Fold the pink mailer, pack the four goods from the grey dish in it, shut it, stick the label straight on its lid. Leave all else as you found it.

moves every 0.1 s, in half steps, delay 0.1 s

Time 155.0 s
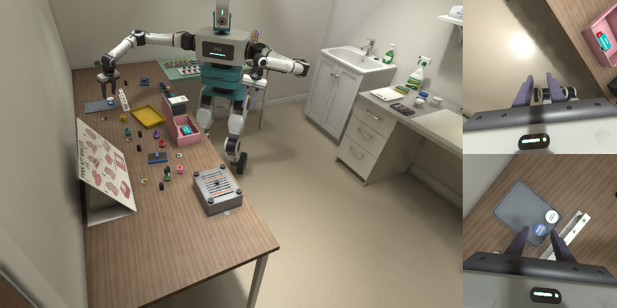C540 R308719651474595517554500584057e354641707 L530692588483598490402484510036e606647628

hold
hold
R500522500
R500542500
R501548502
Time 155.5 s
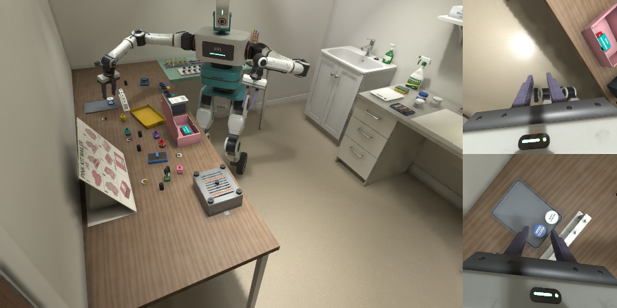C540 R308721651474595516554500584057e354642707 L530692588483598490402484510036e606647628

R501544502
R500536500
R500530500
R500518500
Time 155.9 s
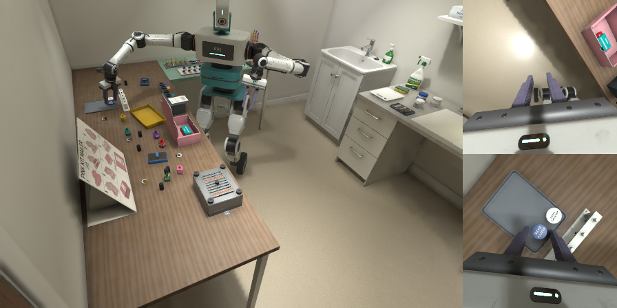C540 R308731651474595517554500584057e354644705 L530692588483598490402484510036e606647628

hold
hold
R500500500500500500497
hold
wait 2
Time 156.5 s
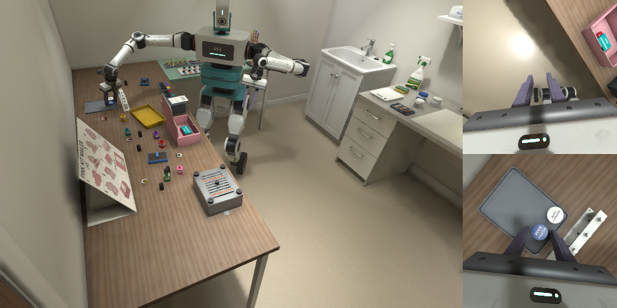C540 R308733651474595517554500584057e354645705 L530692588483598490402484510036e606647628

R500500500500500500497
hold
R500500500500500500497
hold
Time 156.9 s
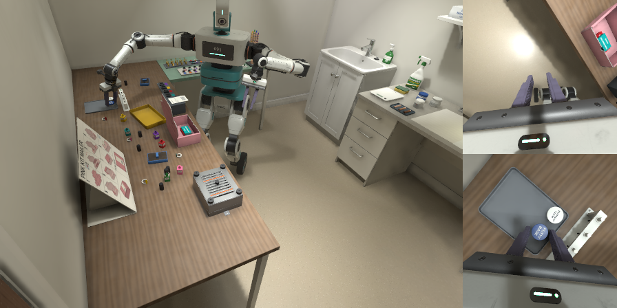C540 R308733651474595517554500584049e354645705 L530692588483598490402484510036e606647628

R500500500500500500497
hold
R500500500500500500497
hold
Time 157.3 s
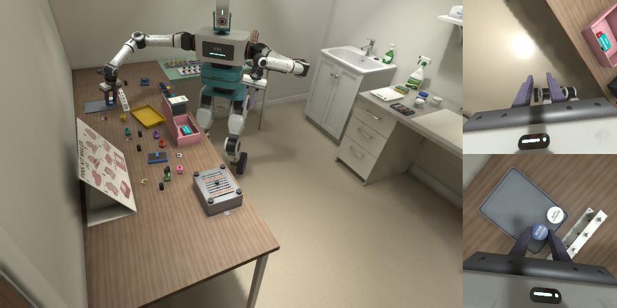C540 R308733651474595517554500584043e354645705 L530692588483598490402484510036e606647628

R500500500500500500497
hold
R500500500500500500497
R500500500500500500497
R500500500500500500497
hold
R500500500500500500497
R500496500
R500480500
R500458500e501484508
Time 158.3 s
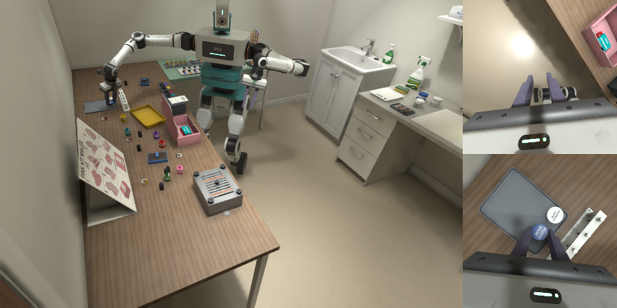C540 R308733651474595517554500584041e354645705 L530692588483598490402484510036e606647628

R502434495
R508418493
R526412490500498500500
R546418486500494500500
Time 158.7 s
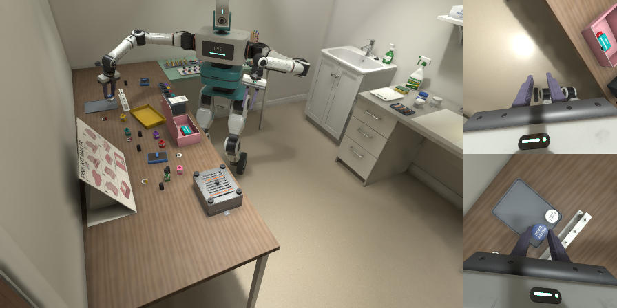C540 R309717650474595516554500584041e354641707 L530692588483598490402484510036e606646628

R571444485502490499500
R595472484502488499500
R606492486502486499500
R609500487500486500500
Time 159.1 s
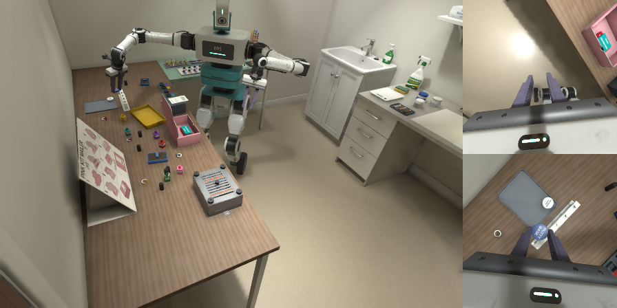C540 R326707647472595514547501588041e354640711 L530692588483598490402484510036e606647628

R609502487502486499500
R610502484501484497500e502490482
R610504484501484497500e501486476
R611502486501486497500e502486467
